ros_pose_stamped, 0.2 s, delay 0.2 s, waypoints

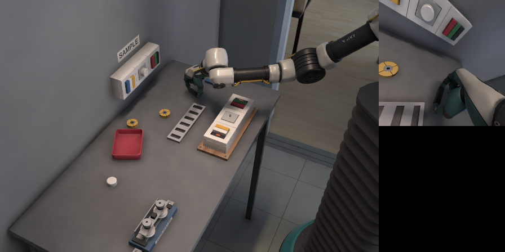R 506 -560 37, 0 -1 -100, 35 -94 0, 29, tips 15 16 124, 15 75 125, 7 44 66, -10 40 58, -21 40 53. Base. Camera 919 647 1042, -23 -70 -68, -95 31 0
pose: {position: {x: 0.5059, y: -0.5603, z: 0.0368}, orientation: {x: 0.984, y: 0.177, z: -0.003, w: 0.002}}
gripper: {position: 0.0287}
thumb: {thumb_x: 0.0149, thumb_y: 0.0159, thumb_z: 0.1241}
index: {index_x: 0.0148, index_y: 0.0753, index_z: 0.1251}
middle: {middle_x: 0.0066, middle_y: 0.0439, middle_z: 0.0660}
ring: {ring_x: -0.0095, ring_y: 0.0404, ring_z: 0.0584}
little: {little_x: -0.0210, little_y: 0.0397, little_z: 0.0530}
base: {forward: 0.0000, left: 0.0000, turn_left: 0.000}

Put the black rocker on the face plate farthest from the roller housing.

pose: {position: {x: 0.4568, y: -0.5142, z: 0.0781}, orientation: {x: 0.977, y: 0.213, z: -0.002, w: 0.000}}
gripper: {position: 0.0134}
thumb: {thumb_x: 0.0160, thumb_y: 0.0268, thumb_z: 0.1223}
index: {index_x: 0.0159, index_y: 0.0650, index_z: 0.1235}
middle: {middle_x: 0.0066, middle_y: 0.0439, middle_z: 0.0634}
ring: {ring_x: -0.0096, ring_y: 0.0411, ring_z: 0.0568}
little: {little_x: -0.0208, little_y: 0.0401, little_z: 0.0520}
base: {forward: 0.0000, left: 0.0002, turn_left: -0.001}
